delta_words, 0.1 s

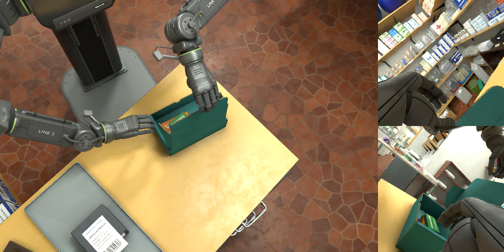R -139 1093 410, 44 88 21, 84 -48 27, 52, tips 12 7 105, 18 71 105, 3 72 105, -10 72 102, -23 71 93. L 40 894 395, 15 92 -37, -36 40 84, 23, tips 13 -22 105, 18 -57 105, 4 -57 105, -11 -58 102, -23 -60 92. Base. Camera 1184, 1 94 35, 100 -1 0

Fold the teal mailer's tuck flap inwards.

R right 9 down 18 away 2 tipaway 2 ccw 6 tipright 4t500499500i500500500m500500500r500500500l499503499 L right 0 open 1t500500500i500500500m500500500r500500500l500500500 B500500500
